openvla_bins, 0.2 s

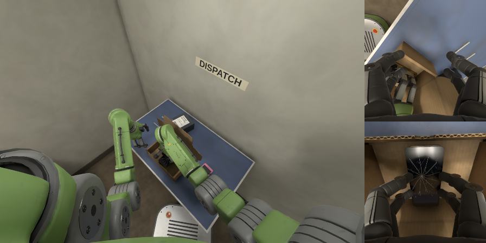R -77 203 846, 0 58 81, -72 -56 41, 45, tips 18 -29 146, 18 32 146, -18 32 146, -18 -32 146. L -224 94 825, 17 42 89, -2 -90 43, 75, tips 18 46 147, 18 -46 146, -18 -46 146, -18 46 146. Base. Camera 1624, 0 -58 -81

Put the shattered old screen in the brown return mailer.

128 128 128 128 128 128 146 128 116 128 128 140 129 128 141 129 128 115 129 128 128 128 128 128 128 153 128 128 128 128 128 128 128 128 128 128 128 128 128 128 128
